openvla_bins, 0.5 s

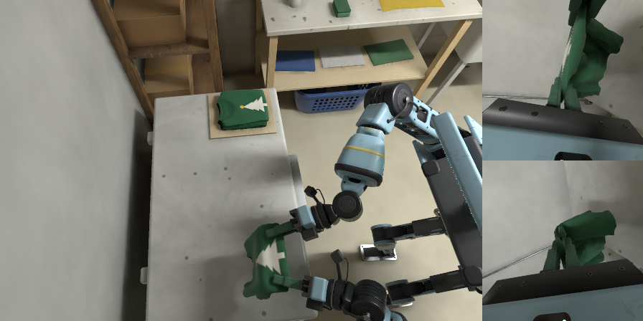R 82 195 874, -89 38 25, 40 41 82, 11. L 95 297 815, -89 -6 45, 39 40 83, 8. Base. Camera 1940, -3 -48 -88

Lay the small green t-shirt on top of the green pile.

128 128 128 128 128 128 21 128 128 128 128 128 128 12 130 104 128
